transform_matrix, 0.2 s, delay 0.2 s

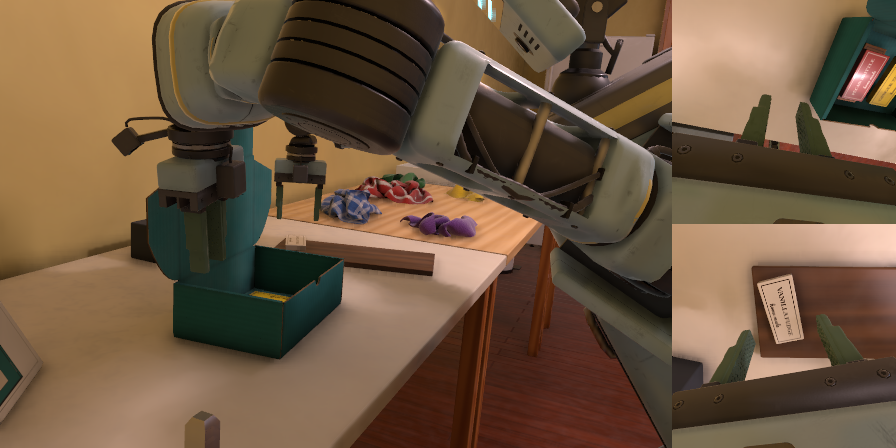R 672 -416 863, 0 1 -100, -93 -36 0, 70. L 539 229 940, -1 -13 -99, 0 -99 13, 30. Base. Camera 197 850 1135, 28 -94 -21, -95 -30 6
right matrix: 0.358 -0.934 0.003 0.672 -0.934 -0.358 0.007 -0.416 -0.006 -0.005 -1.000 0.863; gripper: 0.070
left matrix: 1.000 0.004 -0.009 0.539 0.003 -0.991 -0.133 0.229 -0.010 0.133 -0.991 0.940; gripper: 0.030
base: 0.000 0.000 0.000

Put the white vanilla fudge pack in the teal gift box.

right matrix: 0.365 -0.931 0.003 0.674 -0.931 -0.365 0.007 -0.417 -0.005 -0.005 -1.000 0.809; gripper: 0.064
left matrix: 1.000 0.004 -0.009 0.539 0.003 -0.991 -0.133 0.229 -0.009 0.133 -0.991 0.940
